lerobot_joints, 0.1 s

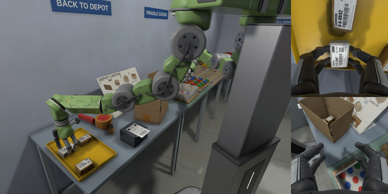R joints 26 21 60 14 98 -140 42, 580 -259 225, 6 71 -70, 100 -9 0, 80, tips 19 -48 147, 18 48 147, -18 48 147, -18 -48 146. L joints 55 20 35 31 33 -104 5, 381 625 30, 0 0 -100, -89 -45 0, 44, tips 18 30 146, 18 -30 146, -18 -30 146, -18 30 146. Torso joints 774. Base. Camera -355 609 614, 79 -46 -41, -49 -87 3
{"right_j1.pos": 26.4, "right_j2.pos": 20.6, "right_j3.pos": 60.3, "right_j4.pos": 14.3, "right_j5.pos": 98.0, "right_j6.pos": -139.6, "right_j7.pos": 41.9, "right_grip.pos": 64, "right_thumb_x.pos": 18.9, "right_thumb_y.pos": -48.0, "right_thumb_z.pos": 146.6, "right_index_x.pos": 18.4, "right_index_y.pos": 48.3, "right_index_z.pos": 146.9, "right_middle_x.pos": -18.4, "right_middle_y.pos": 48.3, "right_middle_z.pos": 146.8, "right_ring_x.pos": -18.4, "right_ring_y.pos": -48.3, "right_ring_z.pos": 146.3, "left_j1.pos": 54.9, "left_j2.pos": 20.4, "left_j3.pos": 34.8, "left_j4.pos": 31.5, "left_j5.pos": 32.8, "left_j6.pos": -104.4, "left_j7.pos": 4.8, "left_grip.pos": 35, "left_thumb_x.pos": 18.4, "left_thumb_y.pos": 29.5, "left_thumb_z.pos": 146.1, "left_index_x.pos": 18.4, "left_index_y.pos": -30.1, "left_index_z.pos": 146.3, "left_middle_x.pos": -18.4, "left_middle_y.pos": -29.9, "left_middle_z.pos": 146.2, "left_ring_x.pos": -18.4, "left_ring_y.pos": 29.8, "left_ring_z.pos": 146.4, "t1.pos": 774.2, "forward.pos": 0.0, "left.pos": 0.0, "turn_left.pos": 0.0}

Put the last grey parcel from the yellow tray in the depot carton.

{"right_j1.pos": 26.5, "right_j2.pos": 20.6, "right_j3.pos": 60.3, "right_j4.pos": 14.3, "right_j5.pos": 98.0, "right_j6.pos": -139.7, "right_j7.pos": 41.9, "right_grip.pos": 63, "right_thumb_x.pos": 18.2, "right_thumb_y.pos": -47.8, "right_thumb_z.pos": 146.8, "right_index_x.pos": 18.4, "right_index_y.pos": 48.2, "right_index_z.pos": 147.0, "right_middle_x.pos": -18.4, "right_middle_y.pos": 48.0, "right_middle_z.pos": 146.9, "right_ring_x.pos": -18.4, "right_ring_y.pos": -48.1, "right_ring_z.pos": 146.9, "left_j1.pos": 54.7, "left_j2.pos": 18.0, "left_j3.pos": 39.9, "left_j4.pos": 32.5, "left_j5.pos": 35.3, "left_j6.pos": -109.5, "left_j7.pos": 7.3, "left_grip.pos": 23, "left_thumb_x.pos": 18.4, "left_thumb_y.pos": 20.7, "left_thumb_z.pos": 144.2, "left_index_x.pos": 18.4, "left_index_y.pos": -16.6, "left_index_z.pos": 142.9, "left_middle_x.pos": -18.4, "left_middle_y.pos": -16.4, "left_middle_z.pos": 142.9, "left_ring_x.pos": -18.4, "left_ring_y.pos": 16.9, "left_ring_z.pos": 143.5, "t1.pos": 774.3, "forward.pos": 0.0, "left.pos": 0.0, "turn_left.pos": 0.0}
